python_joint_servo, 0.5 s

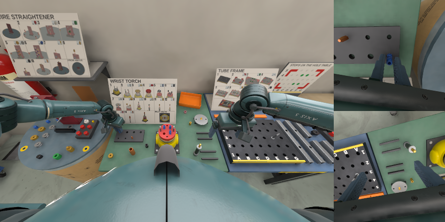R joints 70 65 -80 130 -103 88 -116, 342 -242 221, 1 0 -100, 1 100 0, 104. L joints 78 44 -119 79 -92 51 -156, 477 299 39, 1 -1 -100, 25 97 -1, 20. Torso joints 494. Base. Head 0 49. Camera 107 0 639, 66 0 -75, 0 -100 0
right.servo_j([1.214, 1.138, -1.399, 2.260, -1.792, 1.544, -2.023])
right.gripper.move(0.104)
left.servo_j([1.362, 0.772, -2.071, 1.387, -1.614, 0.896, -2.725])
left.gripper.move(0.020)
torso.move(0.494)
base.move(0.000, 0.000, 0.000)
head.move(-0.001, 0.850)

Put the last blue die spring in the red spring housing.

left.servo_j([1.375, 0.781, -2.070, 1.404, -1.616, 0.907, -2.723])
left.gripper.move(0.000)
head.move(-0.002, 0.849)
